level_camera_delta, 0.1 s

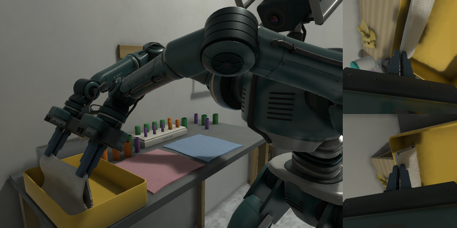R -344 228 615, -42 81 -42, 55 59 59, 4. L -202 227 484, -40 81 -43, 56 58 59, 4. Base. Camera 345, 0 20 98, 100 2 0

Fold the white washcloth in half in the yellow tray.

R507508508503500497496 L508509509502499497496 B500500500
